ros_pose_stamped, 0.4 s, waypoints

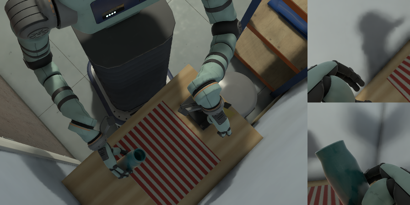R 445 -203 102, 47 56 -68, 87 -41 26, 43, tips 13 11 104, 17 66 105, 3 67 105. L 479 91 182, 0 1 -100, -97 -26 0, 28, tips 12 -19 104, 18 -59 105, 4 -60 105. Base. Camera 533 -165 1335, -18 10 -98, 48 88 0
right_pose: {position: {x: 0.4448, y: -0.2029, z: 0.1019}, orientation: {x: -0.747, y: -0.532, z: -0.386, w: 0.103}}
right_gripper: {position: 0.0427}
right_thumb: {thumb_x: 0.0130, thumb_y: 0.0114, thumb_z: 0.1043}
right_index: {index_x: 0.0169, index_y: 0.0660, index_z: 0.1051}
right_middle: {middle_x: 0.0033, middle_y: 0.0674, middle_z: 0.1049}
left_pose: {position: {x: 0.4793, y: 0.0911, z: 0.1818}, orientation: {x: -0.793, y: 0.609, z: 0.002, w: 0.002}}
left_gripper: {position: 0.0278}
left_thumb: {thumb_x: 0.0122, thumb_y: -0.0190, thumb_z: 0.1042}
left_index: {index_x: 0.0177, index_y: -0.0592, index_z: 0.1053}
left_middle: {middle_x: 0.0035, middle_y: -0.0596, middle_z: 0.1050}
base: {forward: 0.0000, left: 0.0000, turn_left: 0.000}

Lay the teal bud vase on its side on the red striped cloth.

right_pose: {position: {x: 0.4625, y: -0.1439, z: 0.0929}, orientation: {x: -0.714, y: -0.666, z: -0.216, w: 0.001}}
right_gripper: {position: 0.0277}
right_thumb: {thumb_x: 0.0154, thumb_y: 0.0336, thumb_z: 0.1001}
right_index: {index_x: 0.0168, index_y: 0.0512, index_z: 0.1025}
right_middle: {middle_x: 0.0035, middle_y: 0.0600, middle_z: 0.1033}
left_pose: {position: {x: 0.4793, y: 0.0914, z: 0.1821}, orientation: {x: -0.793, y: 0.609, z: 0.002, w: 0.002}}
left_gripper: {position: 0.0280}
left_thumb: {thumb_x: 0.0123, thumb_y: -0.0188, thumb_z: 0.1042}
left_index: {index_x: 0.0177, index_y: -0.0594, index_z: 0.1054}
left_middle: {middle_x: 0.0036, middle_y: -0.0600, middle_z: 0.1050}
base: {forward: 0.0000, left: -0.0001, turn_left: 0.000}
